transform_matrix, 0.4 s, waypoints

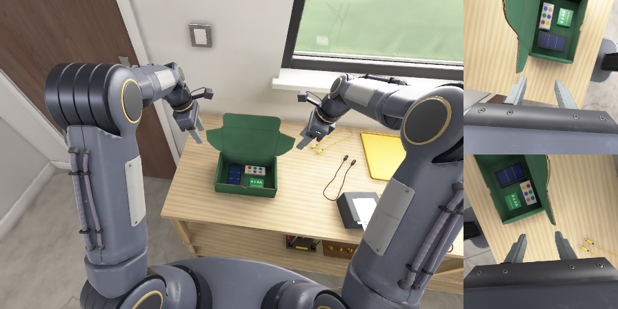R 554 -180 224, 8 27 -96, 96 -27 1, 50. L 545 172 223, 1 -27 -96, -100 -10 1, 50. Base. Head 6 52. Camera 48 7 766, 61 7 -79, 11 -99 0
right matrix: 0.261 0.962 0.082 0.554 0.924 -0.274 0.266 -0.180 0.278 0.007 -0.960 0.224; gripper: 0.050
left matrix: 0.097 -0.995 0.015 0.545 -0.958 -0.098 -0.269 0.172 0.269 0.012 -0.963 0.223; gripper: 0.050
base: 0.000 0.000 0.000
head: 0.106 0.910

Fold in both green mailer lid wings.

right matrix: 0.010 1.000 -0.002 0.589 0.961 -0.010 0.277 -0.170 0.277 -0.005 -0.961 0.225
left matrix: -0.009 -1.000 -0.005 0.592 -0.961 0.010 -0.277 0.166 0.277 0.003 -0.961 0.225
head: 0.104 0.910
